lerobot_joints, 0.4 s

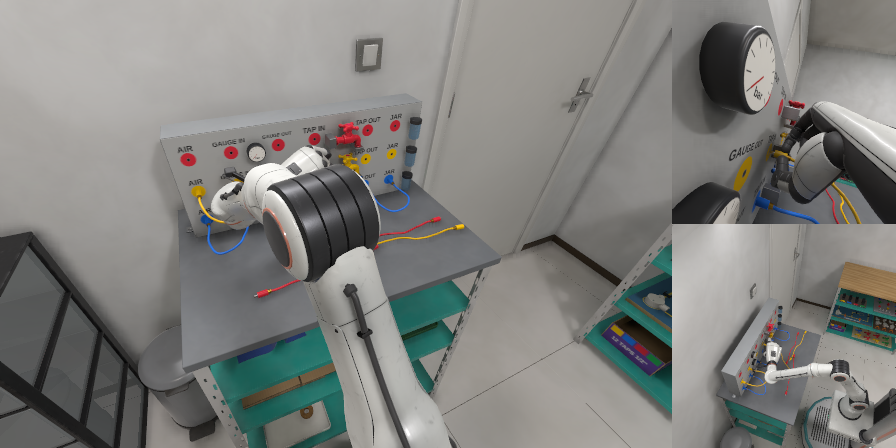R joints -10 29 95 -123 95 116, 758 -154 141, 48 -64 -60, -3 -69 72, 0, tips 26 51 154, 26 79 157, 9 63 90, -14 61 80, -31 59 73. Torso joints 357. Base. Head -23 38. Camera 21 122 586, 72 -31 -62, -40 -92 0
{"j1.pos": -9.8, "j2.pos": 28.6, "j3.pos": 95.0, "j4.pos": -122.9, "j5.pos": 94.6, "j6.pos": 115.8, "grip.pos": 0, "thumb_x.pos": 26.0, "thumb_y.pos": 51.2, "thumb_z.pos": 154.1, "index_x.pos": 25.9, "index_y.pos": 78.7, "index_z.pos": 156.9, "middle_x.pos": 9.3, "middle_y.pos": 63.4, "middle_z.pos": 89.7, "ring_x.pos": -14.5, "ring_y.pos": 61.2, "ring_z.pos": 80.1, "little_x.pos": -31.2, "little_y.pos": 59.2, "little_z.pos": 72.7, "t1.pos": 357.5, "forward.pos": 0.0, "left.pos": 0.0, "turn_left.pos": 0.0, "pan.pos": -23.5, "tilt.pos": 38.5}

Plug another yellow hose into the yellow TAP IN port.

{"j1.pos": -9.7, "j2.pos": 29.8, "j3.pos": 93.1, "j4.pos": -122.7, "j5.pos": 95.0, "j6.pos": 115.6, "grip.pos": 0, "thumb_x.pos": 27.7, "thumb_y.pos": 65.2, "thumb_z.pos": 147.1, "index_x.pos": 28.9, "index_y.pos": 65.5, "index_z.pos": 149.9, "middle_x.pos": 9.3, "middle_y.pos": 64.4, "middle_z.pos": 88.7, "ring_x.pos": -14.6, "ring_y.pos": 61.3, "ring_z.pos": 78.7, "little_x.pos": -30.5, "little_y.pos": 59.2, "little_z.pos": 72.8, "t1.pos": 357.5, "forward.pos": 0.1, "left.pos": 0.0, "turn_left.pos": 0.0, "pan.pos": -23.4, "tilt.pos": 38.5}
